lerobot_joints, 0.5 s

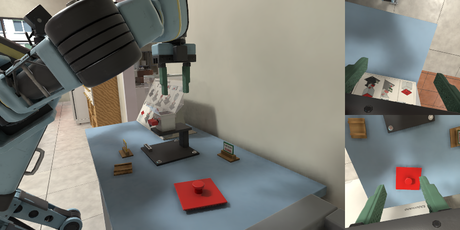R joints 150 59 -92 103 -70 109 -43, 464 -333 273, 0 0 -100, 100 0 0, 56. L joints 22 127 44 124 -42 92 -128, 333 275 315, 0 0 -100, 0 100 0, 110. Torso joints 348. Base. Camera 207 -829 338, 43 87 -24, 89 -45 -4
{"right_j1.pos": 149.7, "right_j2.pos": 59.2, "right_j3.pos": -91.5, "right_j4.pos": 102.7, "right_j5.pos": -69.9, "right_j6.pos": 109.0, "right_j7.pos": -43.1, "right_grip.pos": 51, "left_j1.pos": 22.5, "left_j2.pos": 127.1, "left_j3.pos": 43.7, "left_j4.pos": 123.6, "left_j5.pos": -42.4, "left_j6.pos": 91.8, "left_j7.pos": -127.9, "left_grip.pos": 100, "t1.pos": 348.1, "forward.pos": 0.0, "left.pos": 0.0, "turn_left.pos": 0.0}

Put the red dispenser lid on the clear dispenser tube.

{"right_j1.pos": 137.6, "right_j2.pos": 71.0, "right_j3.pos": -97.1, "right_j4.pos": 108.2, "right_j5.pos": -82.1, "right_j6.pos": 96.6, "right_j7.pos": -52.4, "right_grip.pos": 51, "left_j1.pos": 22.1, "left_j2.pos": 127.1, "left_j3.pos": 43.5, "left_j4.pos": 123.9, "left_j5.pos": -42.7, "left_j6.pos": 91.4, "left_j7.pos": -127.8, "left_grip.pos": 100, "t1.pos": 350.8, "forward.pos": 0.0, "left.pos": 0.0, "turn_left.pos": 0.0}
